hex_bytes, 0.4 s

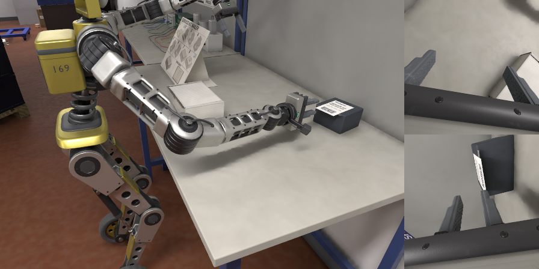R 370 421 868, 83 9 55, -8 100 -5, 30. L 140 253 1254, 44 82 -36, -63 0 -77, 110. Base. Camera 528, 0 52 85, 100 1 0

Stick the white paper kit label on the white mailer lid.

8688D79527FE81D801B9880080080080080080000B800800800
